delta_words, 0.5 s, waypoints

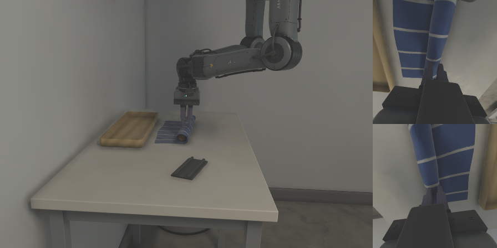R 11 324 1321, 0 100 0, -100 0 9, 14. L 8 316 1173, 0 100 -1, 100 0 -9, 14. Base. Camera 374, 1 26 96, 100 -3 0

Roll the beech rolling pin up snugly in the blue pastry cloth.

R left 45 up 7 away 6 tipaway 0 close 1 L left 23 down 9 away 14 B500500500
